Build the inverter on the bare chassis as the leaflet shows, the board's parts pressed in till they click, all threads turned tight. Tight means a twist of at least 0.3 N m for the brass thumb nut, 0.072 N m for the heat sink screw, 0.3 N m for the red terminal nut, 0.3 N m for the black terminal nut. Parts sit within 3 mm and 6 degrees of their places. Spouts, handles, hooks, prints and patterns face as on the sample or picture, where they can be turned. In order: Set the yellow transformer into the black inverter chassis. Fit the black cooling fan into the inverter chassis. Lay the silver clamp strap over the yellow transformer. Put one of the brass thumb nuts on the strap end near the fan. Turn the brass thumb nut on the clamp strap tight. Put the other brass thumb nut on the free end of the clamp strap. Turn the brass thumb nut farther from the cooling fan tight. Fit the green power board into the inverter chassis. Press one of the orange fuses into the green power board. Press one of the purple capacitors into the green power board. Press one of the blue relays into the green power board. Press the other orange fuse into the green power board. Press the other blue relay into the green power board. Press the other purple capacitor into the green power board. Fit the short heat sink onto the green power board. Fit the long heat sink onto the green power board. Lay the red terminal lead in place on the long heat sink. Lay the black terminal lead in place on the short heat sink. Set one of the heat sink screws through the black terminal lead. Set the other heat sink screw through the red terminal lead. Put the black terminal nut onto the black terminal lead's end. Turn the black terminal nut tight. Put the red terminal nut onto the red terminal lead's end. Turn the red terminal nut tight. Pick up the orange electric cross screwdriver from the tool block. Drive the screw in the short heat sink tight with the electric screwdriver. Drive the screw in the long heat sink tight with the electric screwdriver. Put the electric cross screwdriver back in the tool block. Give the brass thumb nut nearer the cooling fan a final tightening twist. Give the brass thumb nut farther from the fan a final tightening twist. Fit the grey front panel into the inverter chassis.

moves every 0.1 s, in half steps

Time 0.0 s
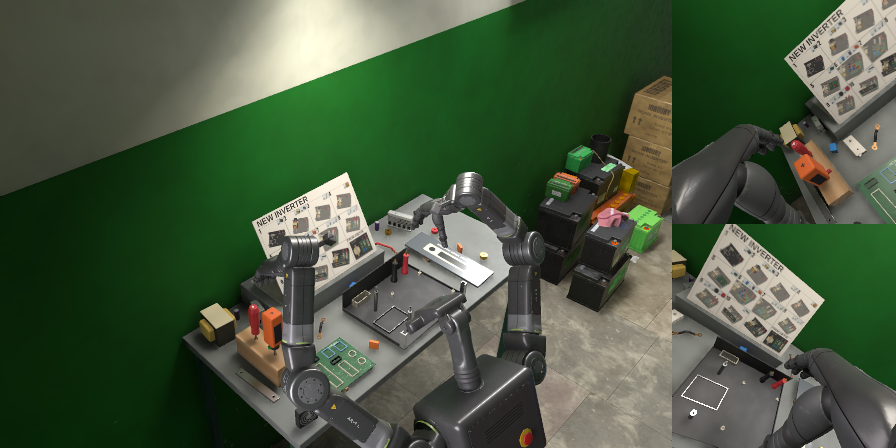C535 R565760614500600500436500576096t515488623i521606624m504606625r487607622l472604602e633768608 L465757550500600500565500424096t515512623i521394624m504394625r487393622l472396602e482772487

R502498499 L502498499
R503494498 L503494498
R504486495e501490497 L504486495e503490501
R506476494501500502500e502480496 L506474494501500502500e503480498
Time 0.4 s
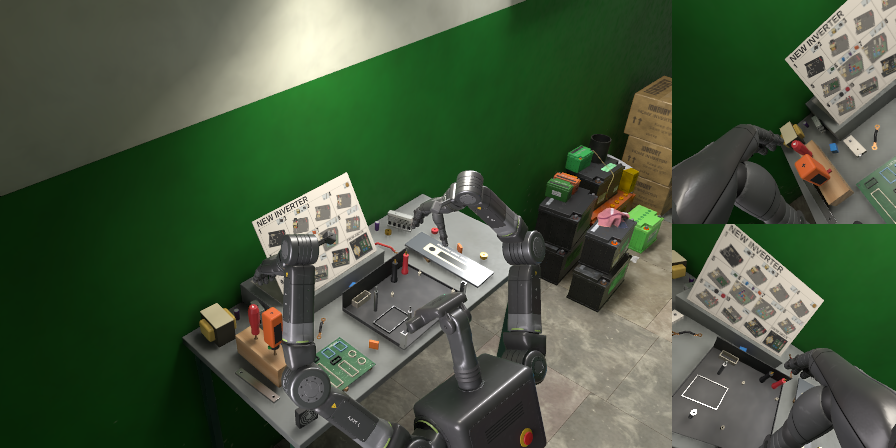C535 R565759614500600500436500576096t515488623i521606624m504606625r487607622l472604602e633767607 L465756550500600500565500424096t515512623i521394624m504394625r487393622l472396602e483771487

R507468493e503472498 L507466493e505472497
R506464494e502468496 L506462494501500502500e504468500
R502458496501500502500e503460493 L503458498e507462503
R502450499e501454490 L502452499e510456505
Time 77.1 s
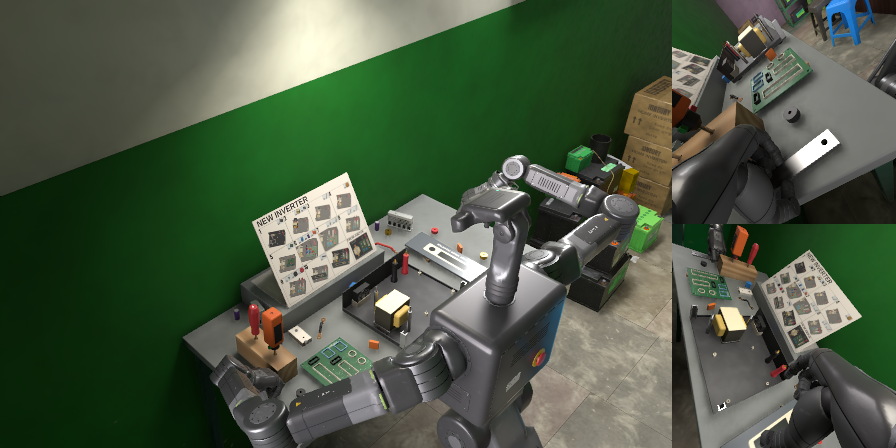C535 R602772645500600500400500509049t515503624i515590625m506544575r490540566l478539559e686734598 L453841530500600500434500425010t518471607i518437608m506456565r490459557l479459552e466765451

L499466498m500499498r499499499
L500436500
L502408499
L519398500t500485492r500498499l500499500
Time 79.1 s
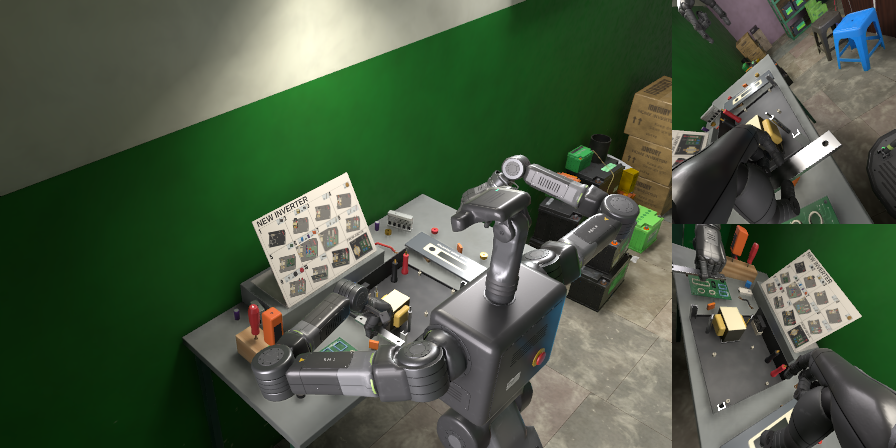C535 R602772645500600500400500509049t515503624i515590625m506544575r490540566l478539559e686734598 L530810569500600499432499426010t518471607i518437608m506455563r490457556l478458551e466762487

L550490596e535498606
L539490601502502499500e541496602
L529490605
L520490606
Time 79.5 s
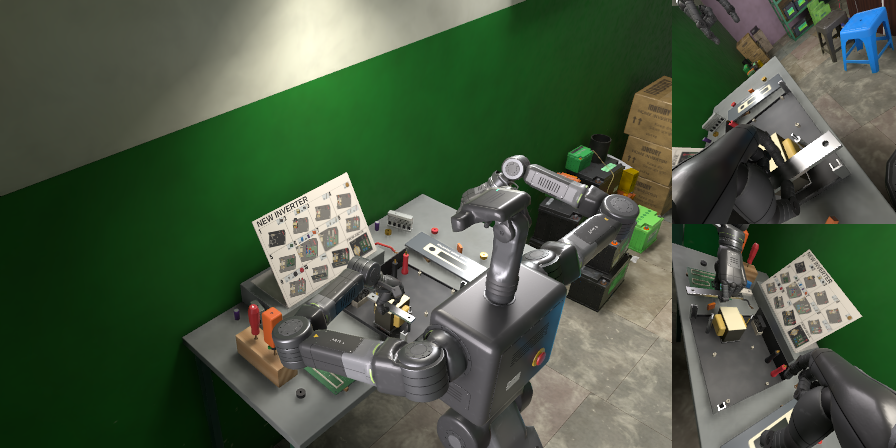C535 R602772645500600500400500509049t515503624i515590625m506544575r490540566l478539559e686734598 L538809592500600499432499427010t518471607i518437608m506455563r490457556l478458551e475762509

L515490602
L510498582
L504514547
L499520517
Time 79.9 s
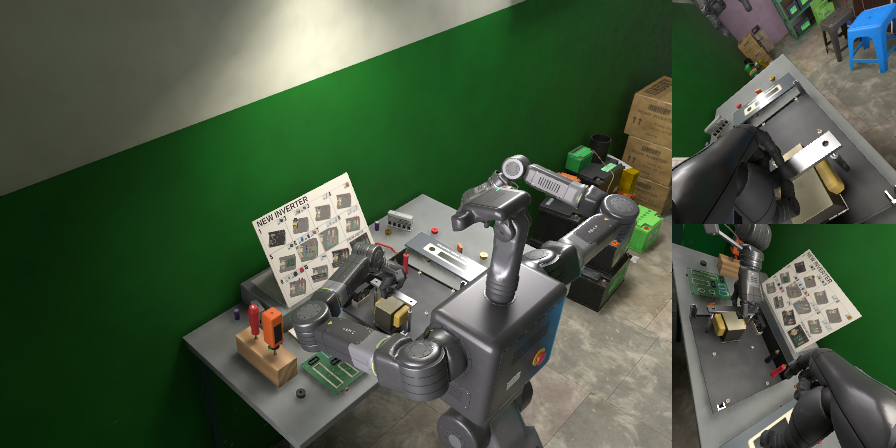C535 R602772646500600500400500509049t515503624i515590625m506544575r490540566l478539559e686734598 L540811607500600499432499427010t518471607i518437608m506455563r490457556l478458551e485762522

L497510502
hold
hold
hold
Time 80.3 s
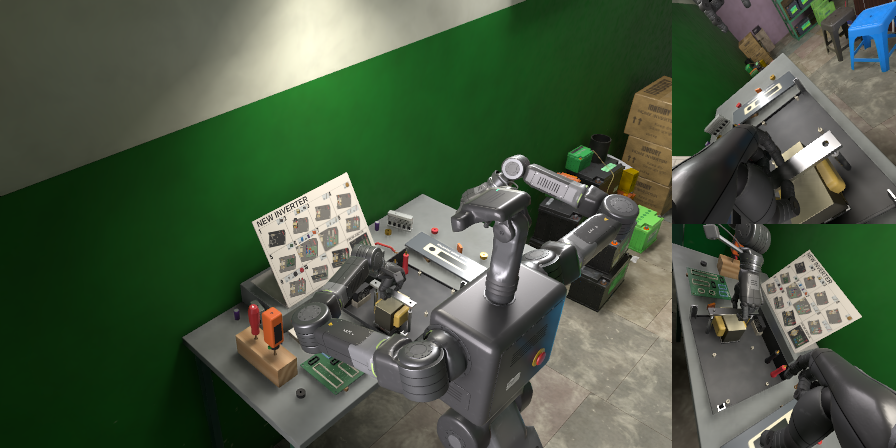C535 R602772645500600500400500509049t515503624i515590625m506544575r490540566l478539559e686734598 L540812607500600500432500427010t518471607i518437608m506455563r490457556l478458551e486763522

L501498497500502500500
L501502497498502501500
L502502499496502500500
L502502499494504502500
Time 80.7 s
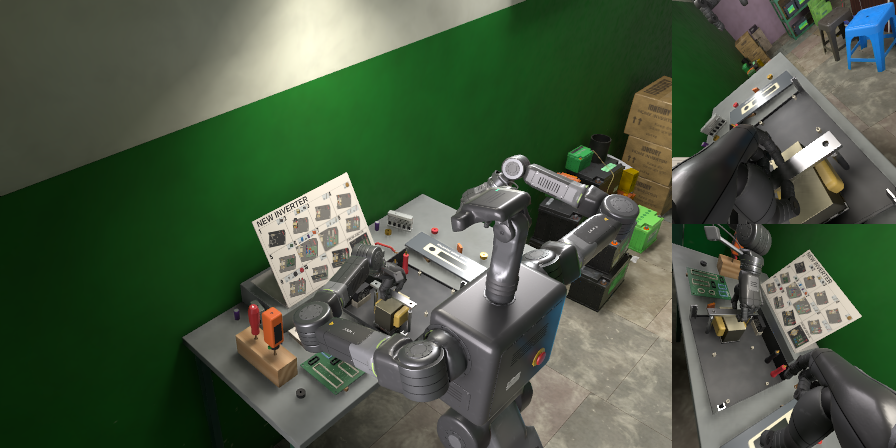C535 R602772645500600500400500509049t515503624i515590625m506544575r490540566l478539559e686734598 L541813607500600497431498428010t518471607i518437608m506455563r490457556l478458551e487763523

L502504499
L501508497
L501508497
L498508497
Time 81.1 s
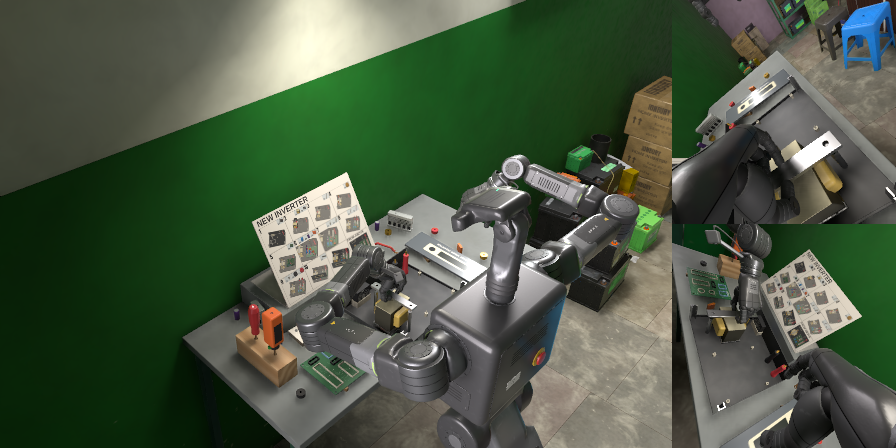C535 R602772645500600500400500509049t515503624i515590625m506544575r490540566l478539559e686734598 L541815608499600496430497429010t518471607i518437608m506455563r490457556l478458551e488764524

L498508497
L501508497
L501508497
L501510497
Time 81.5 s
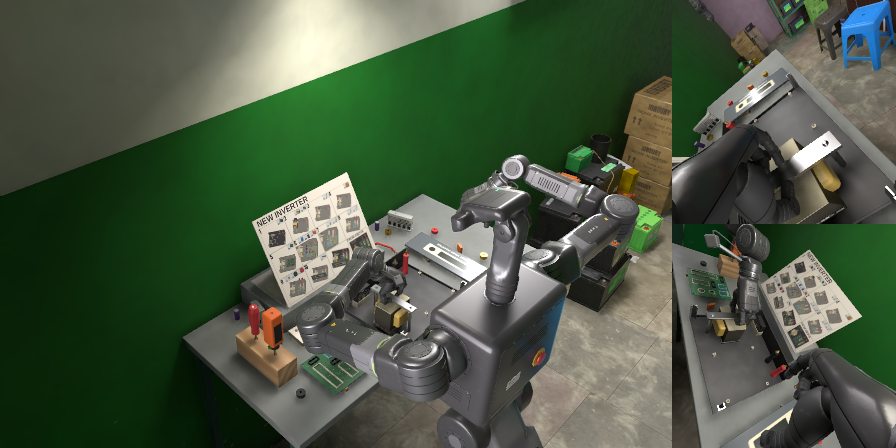C535 R602772645500600500400500509049t515503624i515590625m506544575r490540566l478539559e686734598 L541817607499600496430497429010t518471607i518437608m506455563r490457556l478458551e488765524

L499510498
L499508498
hold
hold
L499496498
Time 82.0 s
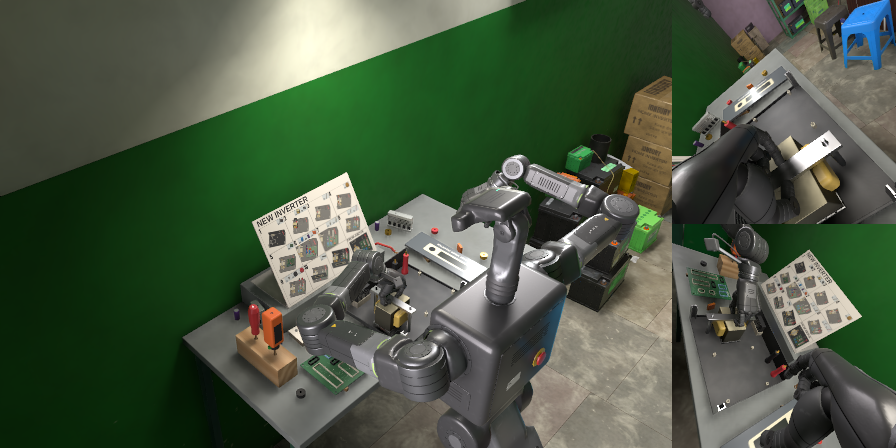C535 R602772645500600500400500509049t515503624i515590625m506544575r490540566l478539559e686734598 L541818608499600496430497429010t518471607i518437608m506455563r490457556l478458551e488766524

hold
hold
hold
L501500497t500491496i502510495
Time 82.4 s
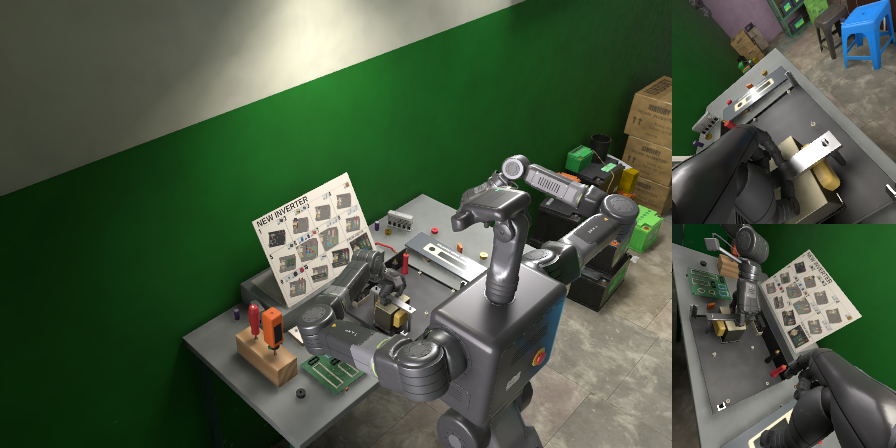C535 R602772645500600500400500509049t515503624i515590625m506544575r490540566l478539559e686734598 L541818608499600496430497429010t518471607i518437608m506455563r490457556l478458551e489766524

Lt500498499i500502499
L500502496t500501500i500499500
Lt500502500i500498500
Lt500503500i500498500
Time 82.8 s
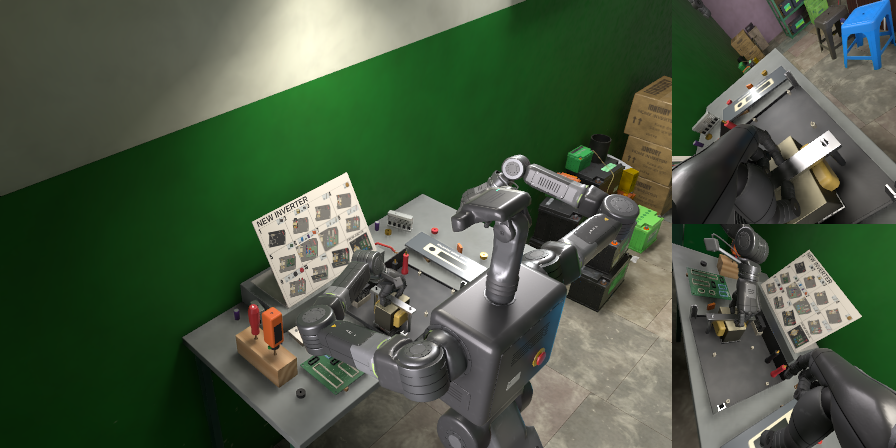C535 R602772645500600500400500509049t515503624i515590625m506544575r490540566l478539559e686734598 L541819607499600496430497429012t518473607i518435608m506455563r490457556l478458551e488766524

Lt500503500i500497500
Lt499507499i499492500m500501503r500502502l500501502
Lt499504500i498491501m500501507r500501504l500501503
Lt499502500i498492501m500502507r500503505l501502505
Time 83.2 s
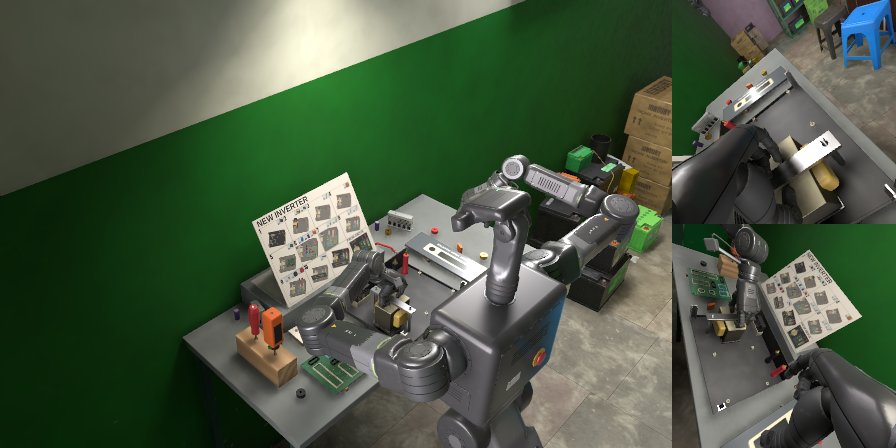C535 R602772645500600500400500509049t515503624i515590625m506544575r490540566l478539559e686734598 L541819607499600496430497429021t517478607i517429607m506456568r490458559l478459553e488766523

Li499494501m500500506r500501506l501501503
Li499496501m500500504r500500504
Lm500499503r500500504l500500502
Lm500500502r500500502
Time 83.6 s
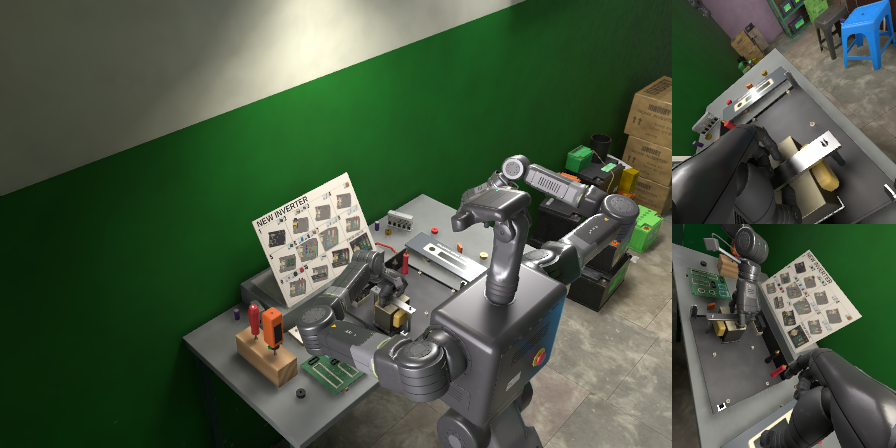C535 R602772645500600500400500509049t515503624i515590625m506544575r490540566l478539559e686734598 L541819607500600496430497429022t517478607i517426607m506456573r490460564l478460557e488766523

Li499499501r500500502
Ll500500501
Lr500500501
Li499500502l500500501
R502506503t499505500i500495500 L499490498
R511524521t499511500i500490500 L495468496
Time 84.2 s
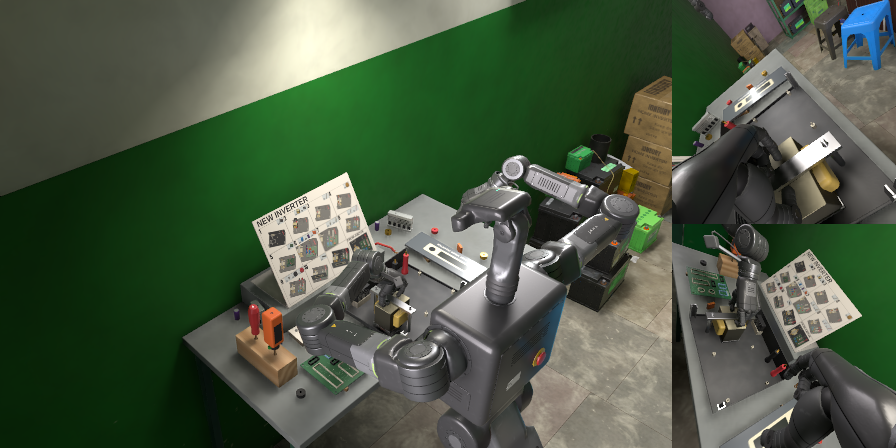C535 R603773646500600500400500509047t515504624i515589625m506544575r490540566l478539559e686734598 L541818607499600496430497429021t517478607i516427609m506457574r490460566l478460559e488766524

R522546538t500513500i500488500 L485452484500496500500i500501500l501501501
R531566552t500512500i500489500 L461450454500488500500i500502499
R536576560t501508500i501492500m500500499 L441456431502484499500
R537578564t500498500i500499500m501500500 L432460420502482499500i500501499e433478417
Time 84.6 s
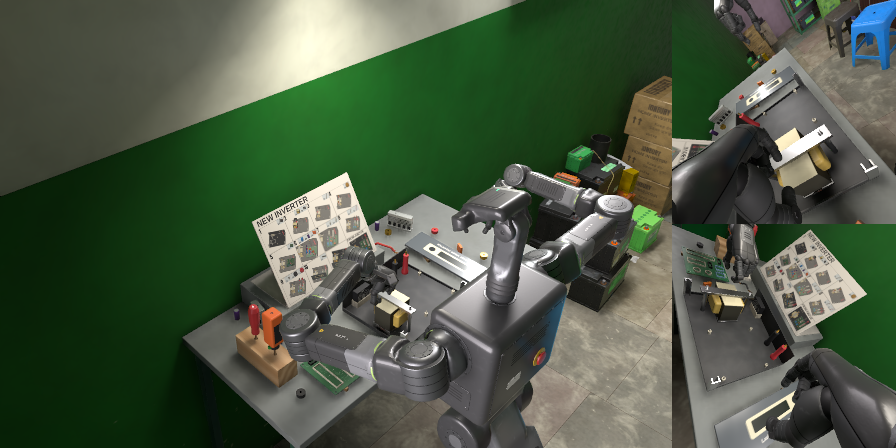C535 R609786657500600500400500509026t515518624i515575625m506544574r490540566l478539559e684736600 L533808599500600497435498424021t517478607i517428608m506457574r490460566l479461559e479762515

R536578563t500501500i500499500m501500500 L433464417500480500500
R538580563t501511498i501487497m500500499r500500499l501501499 L434462419500480500500
R540582567t500501500i500499500m499500500r500500501l501500500 L434462419500480500500
R540580567t500499500 L434462419500480500500
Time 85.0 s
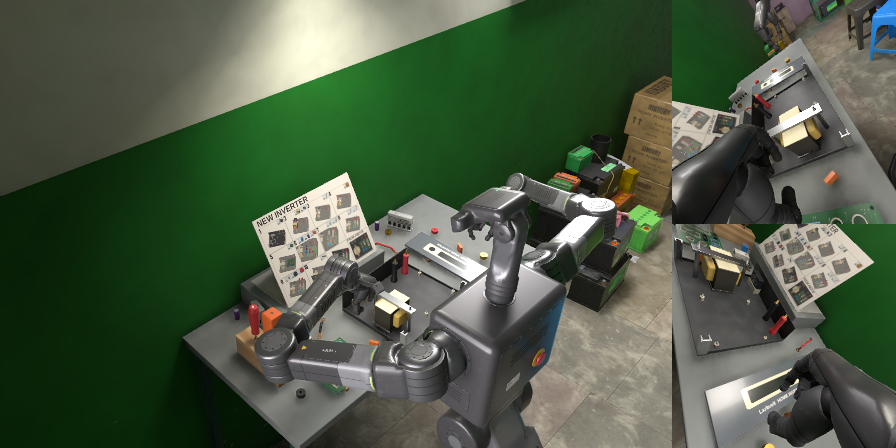C535 R618806673500600499400500509020t515522624i516570625m506544574r490540566l479539559e678741606 L517800580500600498449498414020t517478607i517428608m506457574r490460566l479461559e467757495

R538576563502498499500m500500501r500500501 L435464421498482501500
R536574560 L432462420500482500500e476470404
R531566556 L432462420500480500500
R524550541 L434462419500480500500
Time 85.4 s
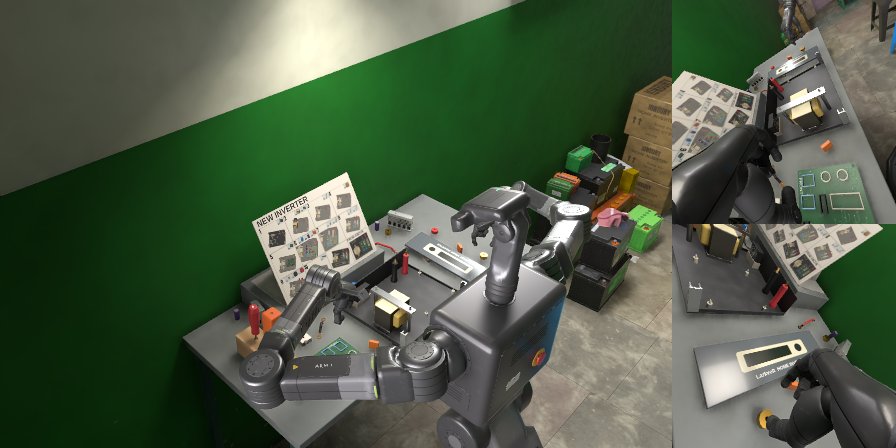C535 R626822686500600499400500508024t515519624i515574625m506544574r490540567l479539560e666751614 L503792563500600499462499407020t517478607i517428608m506457574r490460566l479461559e462752473

R516530525 L434464419500480500500
R508510512 L434462419500480500500
R501498502 L434462419500480500500
R501496497 L435462421500482500500
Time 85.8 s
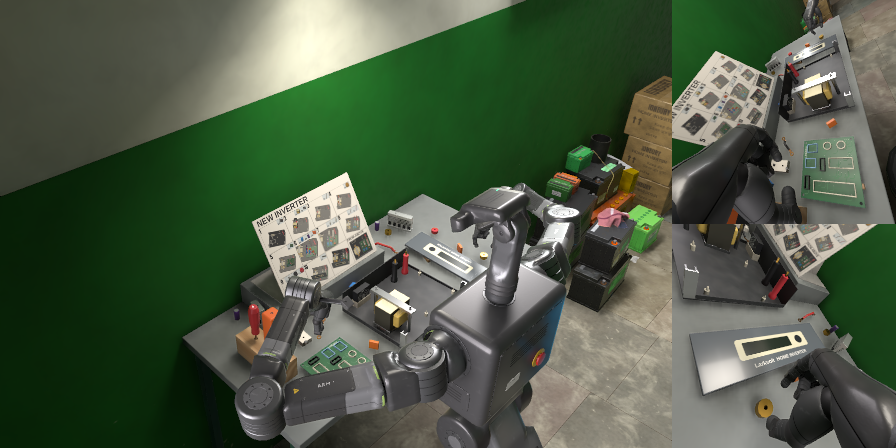C535 R627825688500600500400500508024t515519624i515574625m506544574r490540567l479539560e660755617 L488784546500600500477500403020t517478607i517428608m506457574r490460566l479461559e463747451

L434462419500482500500
L434464419500480500500
L436464422500480500500
L441466431500484500500
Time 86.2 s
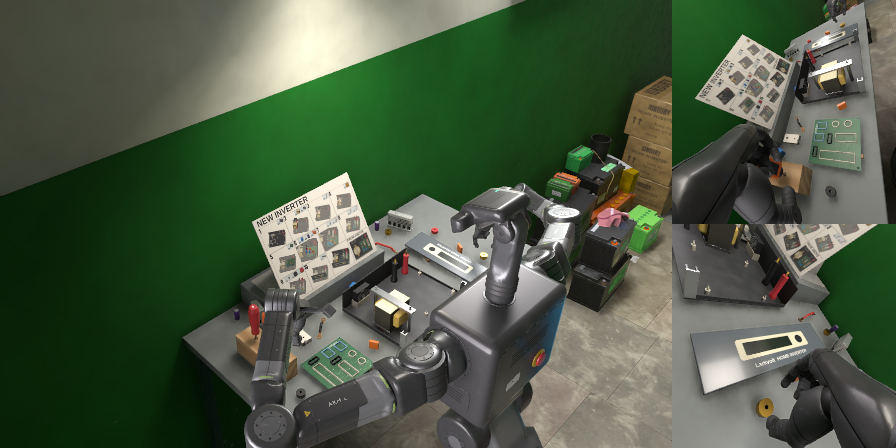C535 R627825688500600500400500508024t515519624i515574625m506544574r490540567l479539560e661755617 L475776530500600500491500400020t517478607i517428608m506457574r490460566l479461559e470743431

L447472439500486500500
L457480452500488500500
L471486466498492501500
L484492482498496501500
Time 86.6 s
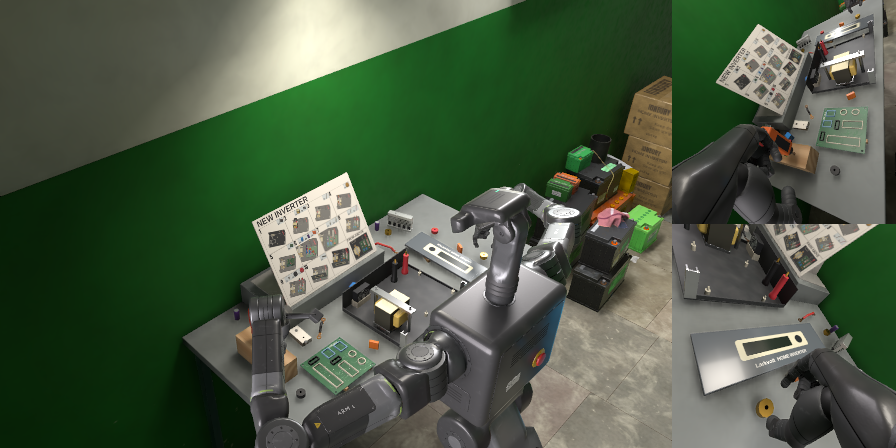C535 R627825688500600500400500508024t515519624i515574625m506544574r490540567l479539560e661755617 L467772521500600500498500400020t517478607i517428608m506457574r490460566l479461559e475741422

hold
hold
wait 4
R499496498
hold
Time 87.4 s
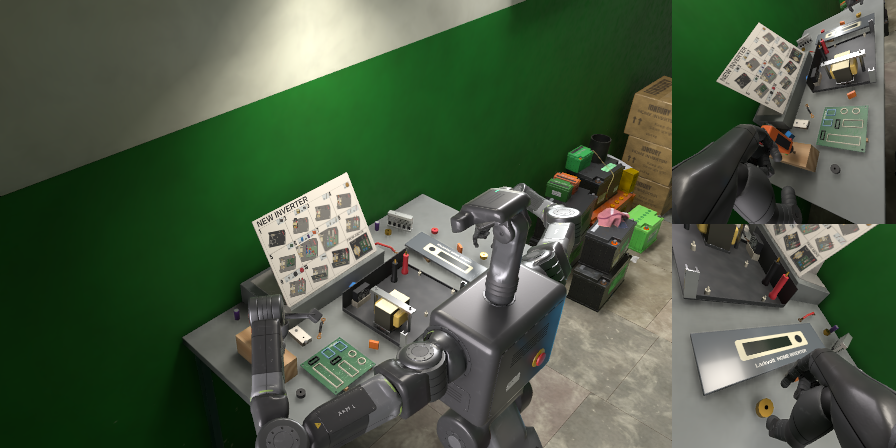C535 R627825688500600500400500508024t515519624i515574625m506544574r490540567l479539560e661755617 L467772520499600500498500400020t517478607i517428608m506457574r490460566l479461559e475740421

R499498498
hold
R499500498
R502518499
R503542501
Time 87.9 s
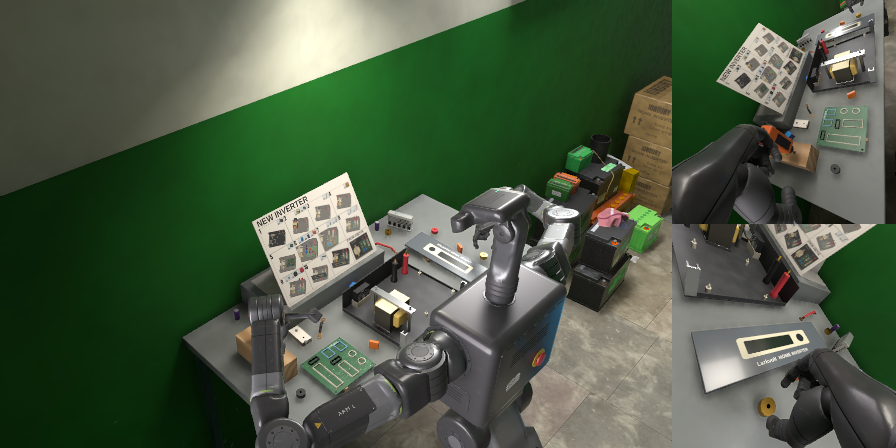C535 R628827688500600500400500508024t515519624i515574625m506544574r490540567l479539560e660756617 L467772520499600500498500400020t517478607i517428608m506457574r490460566l479461559e475740421

R503552501
R500546500
R499528498
hold
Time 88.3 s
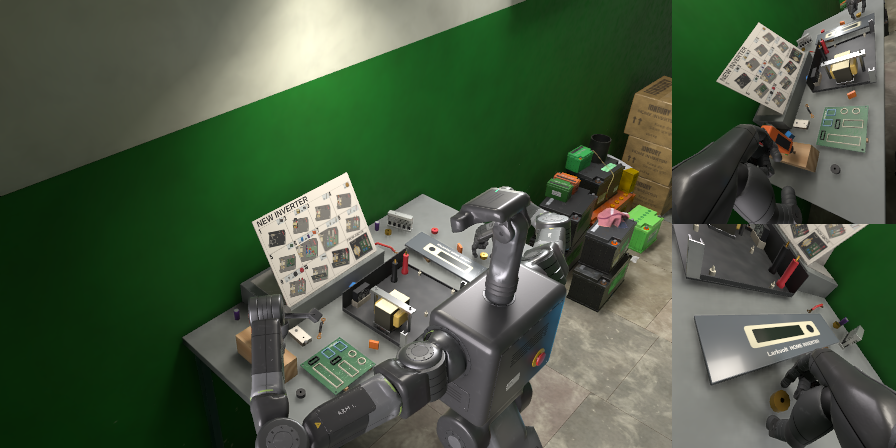C535 R628836688500600500400500508024t515519624i515574625m506544574r490540567l479539560e655762618 L467772520499600500498500400020t517478607i517428608m506457574r490460566l479461559e475740421

hold
hold
Rt500502500i500498500
Rt500505500i500495500
hold
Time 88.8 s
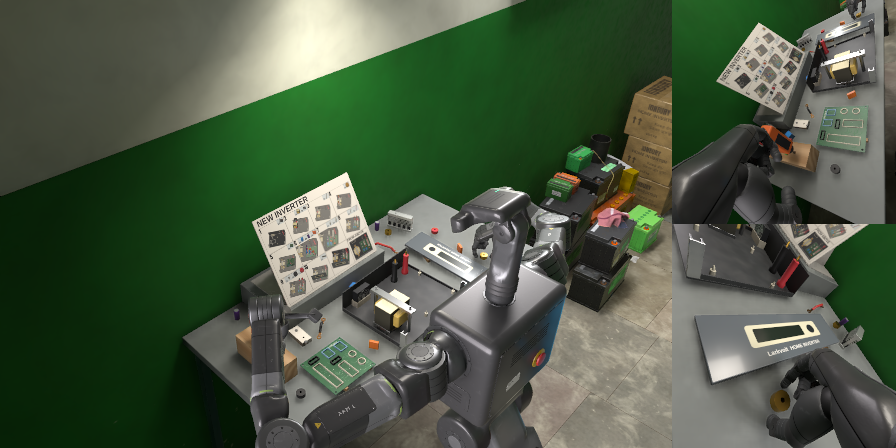C535 R628836688500600500400500508022t515521624i515572625m506544574r490540567l479539560e655762618 L467772520499600500498500400020t517478607i517428608m506457574r490460566l479461559e475740421

Rt500504500i500495500
Rt500503500i500495500
Rt500503500i500495500
Rt500503500i500495500
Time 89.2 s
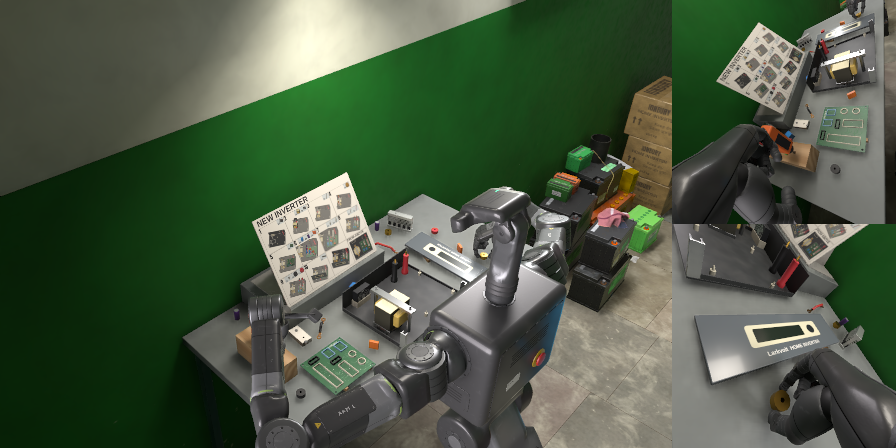C535 R628836688500600500400500508014t515526624i516566626m506544574r490540567l479539560e655762618 L467772520499600500498500400020t517478607i517428608m506457574r490460566l479461559e475740421

Rt500503500i500495500
Rt500503500i500497500
Ri500495498m500500499r500500499
Rt500509498i501490497m500500497r500500497l500500498
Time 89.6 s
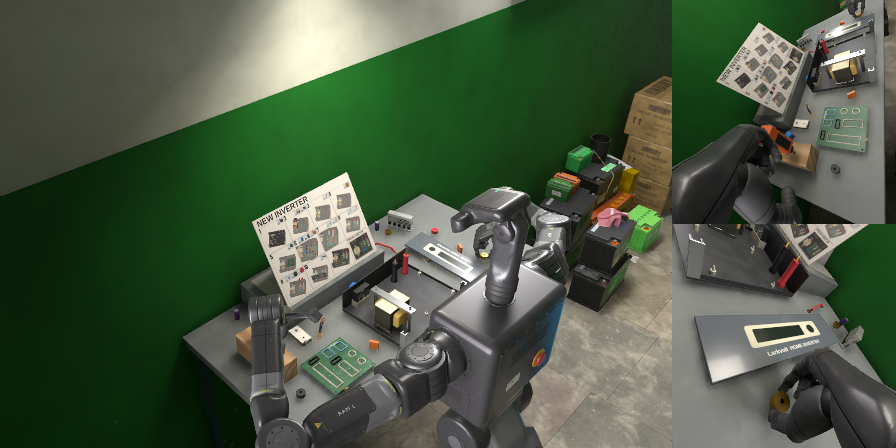C535 R628836688500600500400500508012t515527624i515564626m506544574r490540566l479539560e655762618 L467772520499600500498500400020t517478607i517428608m506457574r490460566l479461559e475740421

Rt501514496i502486495
Rm500500497r500500497l501500497
Rt501515496i502486496m500500497r500500497
Rm500500497r500500497l501501497
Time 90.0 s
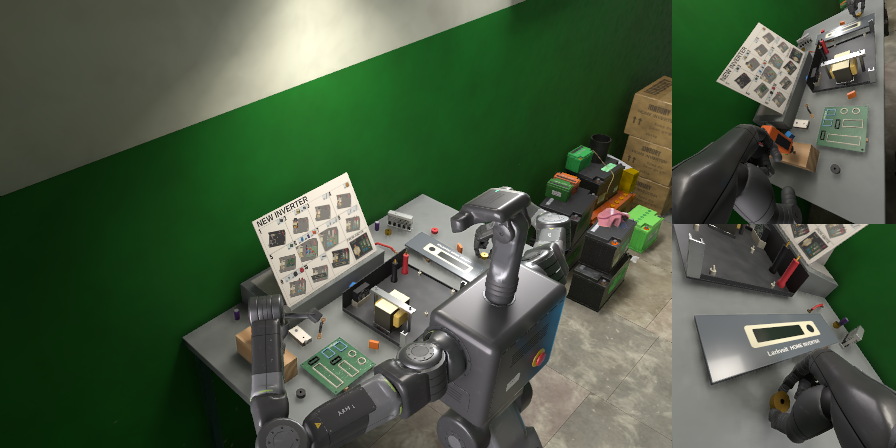C535 R628836688500600500400500508010t515528624i515562625m506544571r490540563l479539557e655762618 L467772520499600500498500400020t517478607i517428608m506457574r490460566l479461559e475740421

Rm500500497r500500497
hold
R500496500m500500497r500500497l500500498
R499478498
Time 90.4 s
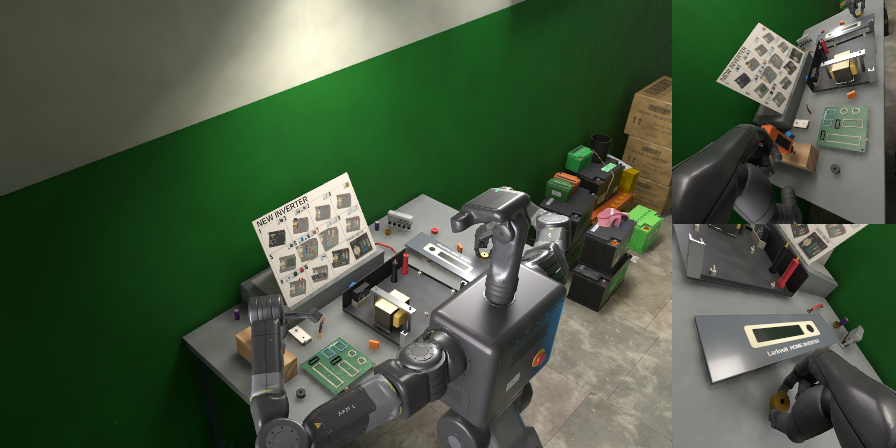C535 R628836688500600500400500508011t515528624i515562625m507544567r490540559l479540553e655762618 L467772520499600500498500400020t517478607i517428608m506457574r490460566l479461559e475740421

R495458492500498500500m500500497l500500498
R483454473500486500500m500500497r500501498l500501499e538460490
R467464448500472500500
R457474433500466500500 L499500498
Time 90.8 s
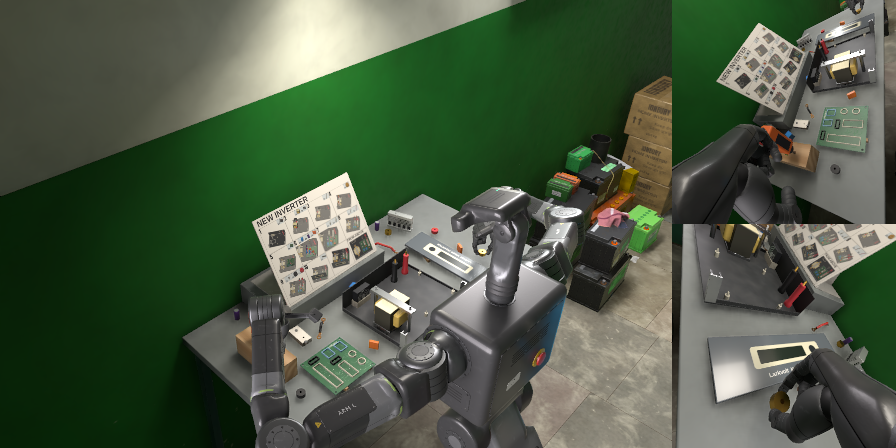C535 R623828681500600500400500494011t515528624i515562625m507544563r491541557l479541552e662755616 L467772520499600500498500400020t517478607i517428608m506457574r490460566l479461559e475740421

R456480431500464500500m500501499r499501499l500501499
R455480434498464501500
R453480438498464501500
R449480440498464501500r500502499
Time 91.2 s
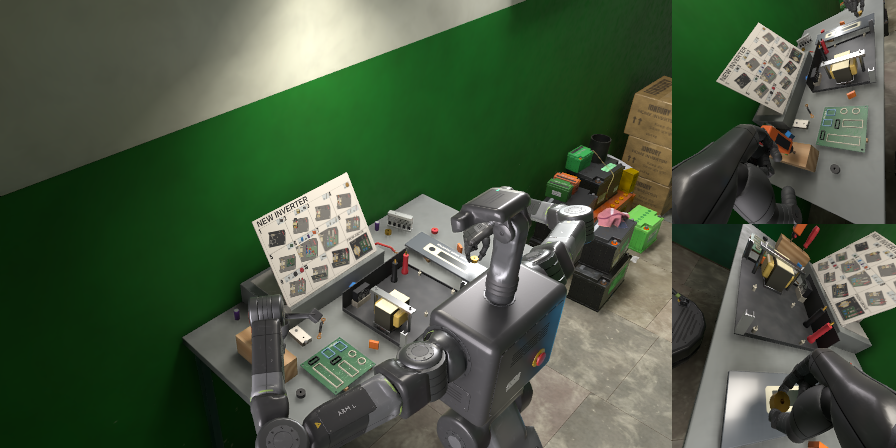C535 R613824667500600500405500468011t515528624i515562625m507545563r490541556l478541551e667751614 L467772520499600500498500400020t517478607i517428608m506457574r490460566l479461559e475740421

R446480442500464500500
R443480444500464500500
R442482447498464501500
R440482448498464501500
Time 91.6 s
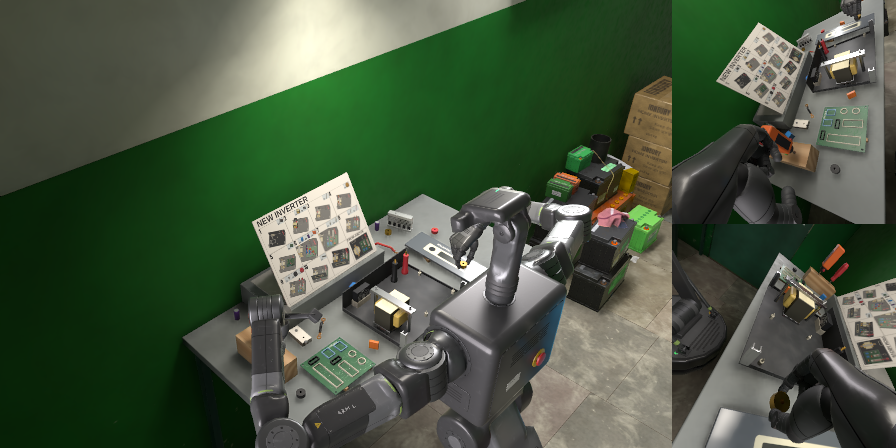C535 R603821656500600500415500447011t515528624i515562625m507545563r490543556l478541551e666751614 L467772520499600500498500400020t517478607i517428608m506457574r490460566l479461559e475740421

R439480449500464500500
R437480450500464500500e467502519
R435480451500464500500e461506520
R436480453500464500500e457514518
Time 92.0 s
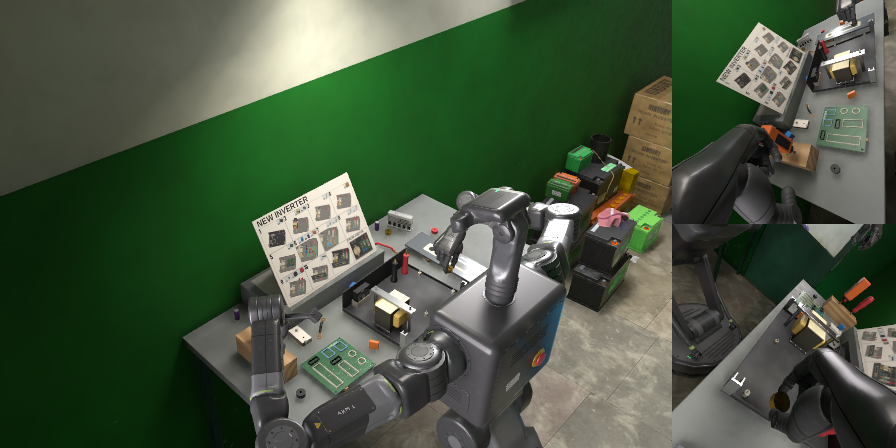C535 R587816644500600501435501424011t515528624i515562625m507545563r490543556l478541551e660753618 L467772520499600500498500400020t517478607i517428608m506457574r490460566l479461559e475740421

R435480454497464499500e449512521
R434482457497464499500
R433480458500464500500
R430480457500464500500
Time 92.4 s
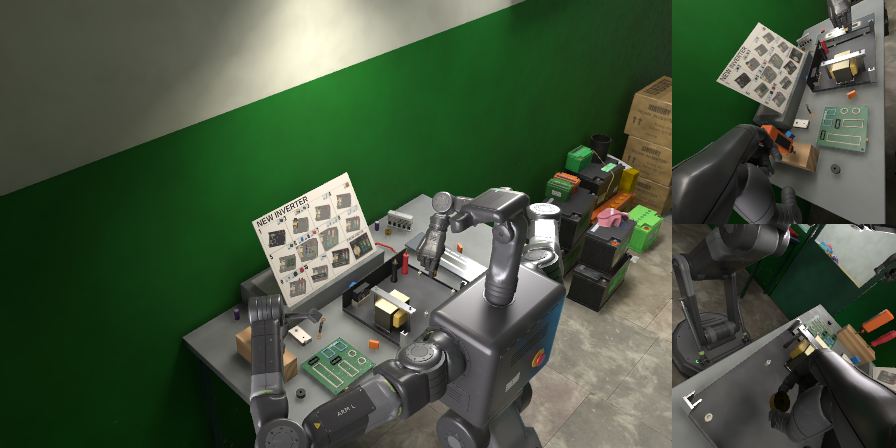C535 R575813636500600500455500410011t515528624i515562625m507545563r490543556l478541551e648755622 L467772520499600500498500400020t517478607i517428608m506457574r490460566l479461559e475741422

R429480460500464500500
R427482461500464500500
R427480464500466500500
R425480465500464500500
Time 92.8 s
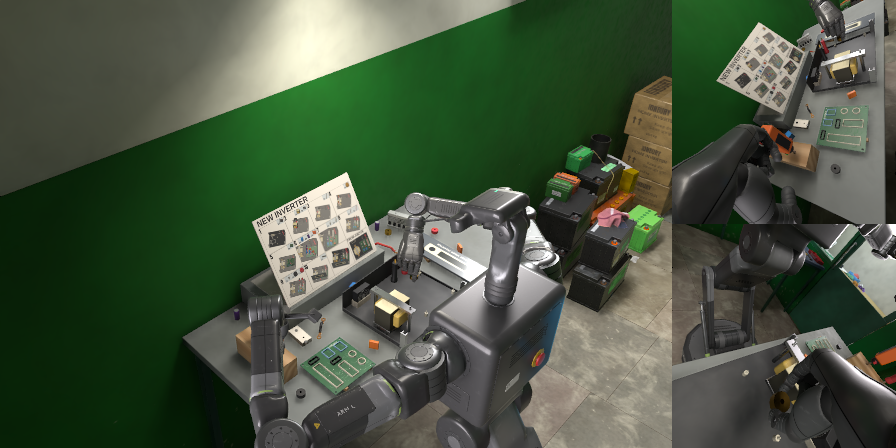C535 R559809628500600500481500402011t515528624i515562625m507545563r490543556l478541551e630758625 L466772520499600500498500400020t517478607i517428608m506457574r490460566l479461559e475741422

R423480469500464500500e401494502
R420482471500464500500e397490495
R416480473500464500500e392490486
R419482474500466500500e392490479
